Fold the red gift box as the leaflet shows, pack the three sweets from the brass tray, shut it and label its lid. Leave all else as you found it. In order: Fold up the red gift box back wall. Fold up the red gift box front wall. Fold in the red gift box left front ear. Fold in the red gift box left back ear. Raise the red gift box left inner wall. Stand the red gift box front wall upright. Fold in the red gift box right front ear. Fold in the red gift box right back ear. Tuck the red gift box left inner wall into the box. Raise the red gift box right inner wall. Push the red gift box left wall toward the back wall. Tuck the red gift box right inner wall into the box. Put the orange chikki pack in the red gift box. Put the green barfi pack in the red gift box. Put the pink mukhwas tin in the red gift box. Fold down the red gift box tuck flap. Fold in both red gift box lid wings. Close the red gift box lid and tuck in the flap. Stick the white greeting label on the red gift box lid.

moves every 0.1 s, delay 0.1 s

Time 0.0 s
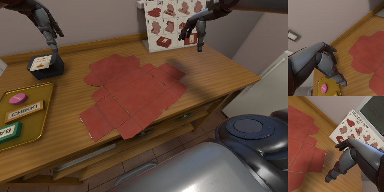C551 R552552368500600501461499592096t517487622i529606624m506607625r482607621e607508268 L426540346500600501539501408096t517513622i529394623m506393625r482393621e385532256 E477551

hold
R500498500 L500498500
R500494500e500494500 L500494500e500494500
R500487500e500486500 L500488500e500487500
R500482499e500480500 L500482499e500481500
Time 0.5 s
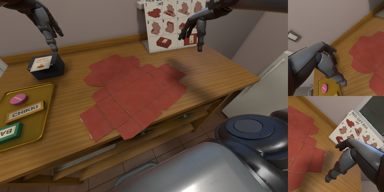C551 R552552368500600501461499592096t517487622i529606624m506607625r482607621e607508268 L426540346500600501539501408096t517513622i529394623m506393625r482393621e386532256 E477551

R500477499e500479500 L500477499e500478500
R500473500e500480501 L500473500e501476501
R500476500e500480501 L500475500e501478501
R500479500e500480500 L500479500e500480500
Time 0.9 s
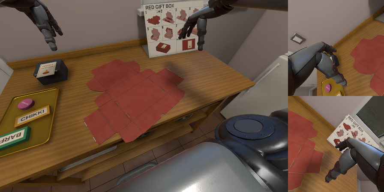C551 R552551368500600501461499592096t517487622i529606624m506607625r482607621e607508268 L426538346500600501539500408096t517513622i529394623m506393625r482393621e386531257 E477551

R500480500e500480500 L500480500e500480500
R500479500e500480500 L500480500e500480500
R500479500e500480500 L500479500e500480500
R500481500e500480500 L500481500e500481500
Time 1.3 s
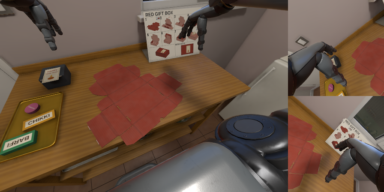C551 R552550368500600501461499592096t517487622i529606624m506607625r482607621e607508268 L426538346500600501539501408096t517513622i529394623m506393625r482393621e386531257 E477551

R500482500e500480500 L500481500e500481500
R500481500e500480500 L500481500e500480500
R500480500e500480500 L500479499e500480500
R500479499e500480500 L500479499e500480500
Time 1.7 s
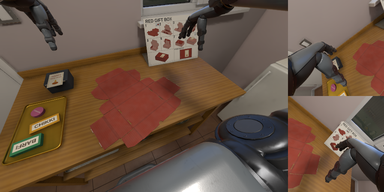C551 R552551368500600501461499592096t517487622i529606624m506607625r482607621e607508268 L426538346500600501539501408096t517513622i529394623m506393625r482393621e386531257 E477551

R500479499e500480500 L500480500e500480500
R500480500e500480500 L500481500e500480500
R500483500e500480500 L500482500e499481499
R500487500e500479499 L500486500e498482498
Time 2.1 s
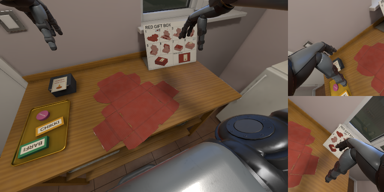C551 R552551368500600501461499592096t517487622i529606623m506607625r482607621e607508268 L426539346500600501539501408096t517513622i529394623m506393625r482393621e386531257 E477551

R500492500e499486499 L500493500e498489500
hold
hold
hold
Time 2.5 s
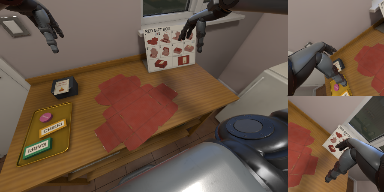C551 R552553368500600501461499592096t517487622i529606623m506607625r482607621e607508268 L426540346500600501539501408096t517513622i529394623m506393625r482393621e386532256 E477551

hold
hold
B499500502
B497500508
B494500517
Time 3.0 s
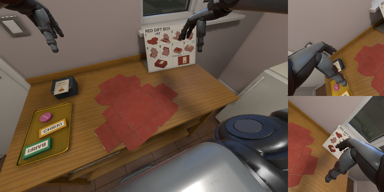C551 R552553368500600501461499592096t517487622i529606623m506607625r482607621e607508268 L426540346500600501539501408096t517513622i529394623m506393625r482393621e385532256 E477551

B490500528
R498498498 L498499498 B486500537
R498498498 L498498497 B483499545
B480499553
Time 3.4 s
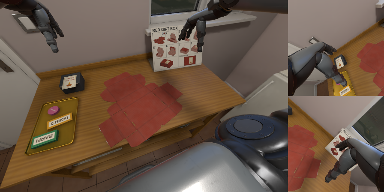C551 R551552368500600501461499592096t517487622i529606623m506607625r482607621e606508269 L426540346500600500539500408096t517513622i529394623m506393625r482393621e385532253 E477551

B477499559
R500500500 L500500499 B475498564
B473498570
R499499499 B471498575
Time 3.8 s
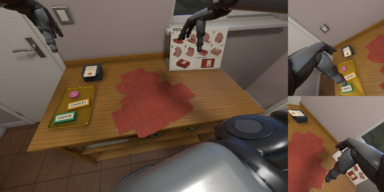C551 R551553368500600501461499592096t517487622i529606623m506607625r482607621e606508269 L426540345500600500539500408096t517513622i529394623m506393625r482393621e385532251 E477551

B470498576
B470498579
L501499499 B470497580
B469497580
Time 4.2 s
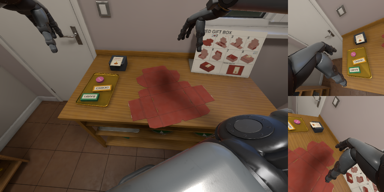C551 R551552368500600501461499592096t517487622i529606623m506607625r482607621e606508270 L426540345500600501539501408096t517513622i529394623m506393625r482393621e385532251 E477551

B469497577
B471498573
B473498570
B474498566
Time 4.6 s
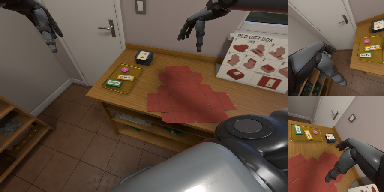C551 R551552368500600501461499592096t517487622i529606623m506607625r482607621e606508270 L426540345500600501539501408096t517513622i529394623m506393625r482393621e385532252 E477551

R501501501 B476498562
B479498555
B482499547
R501500501 L501500501 B484499538
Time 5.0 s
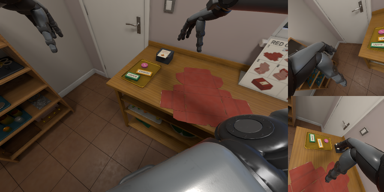C551 R551552368500600501461499592096t517487622i529606623m506607625r482607621e607508269 L426540345500600501539501408096t517513622i529394623m506393625r482393621e385532254 E477551

B488499530
B492499523
R501500501 L501500502 B495499514
R501501501 B498499505
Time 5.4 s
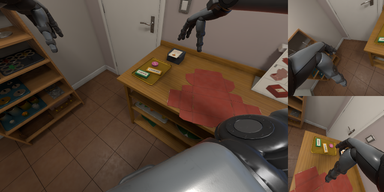C551 R551552368500600501461499592096t517487622i529606623m506607625r482607621e607508269 L426540345500600501539501408096t517513622i529394623m506393625r482393621e385532256 E477551

R501500500 B500499495
B500499485
B500499475
R502500499 L502500500 B500499465
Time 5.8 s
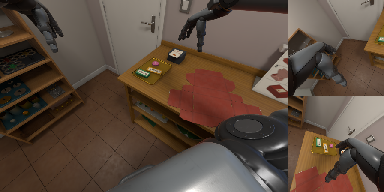C551 R552552368500600501461499592096t517487622i529606623m506607625r482607621e608508266 L426540346500600501539501408096t517513622i529394623m506393625r482393621e386532258 E477551

B500499457
B500499450
R501500500 L501499500 B500499443
B500499437
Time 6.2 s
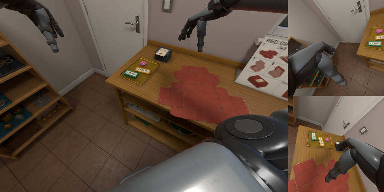C551 R552552368500600501461499592096t517487622i529606623m506607625r482607621e608508265 L426540346500600501539501408096t517513622i529394623m506393625r482393621e387532259 E477551

L501500500 B500499431
B500499427
R501500499 L501500500 B499499423
B499499421
